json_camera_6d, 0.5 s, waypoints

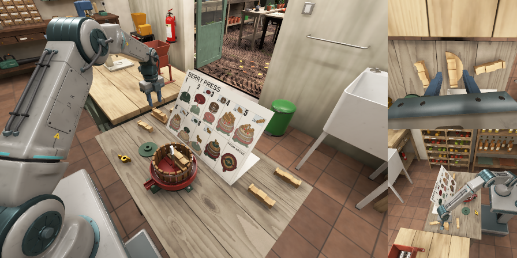R -196 -139 875, 0 74 67, 69 -48 54, 44. Base. Camera 582, 0 -74 -67
{"arm": {"position": [-0.196, -0.139, 0.875], "rotation": [-0.726, -0.460, 0.512, 0.688, -0.484, 0.540], "gripper": 0.044}, "base": [0.000, 0.000, 0.000]}

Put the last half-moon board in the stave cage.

{"arm": {"position": [-0.196, -0.101, 0.908], "rotation": [-0.732, -0.457, 0.506, 0.682, -0.490, 0.543], "gripper": 0.044}, "base": [0.000, 0.000, 0.000]}
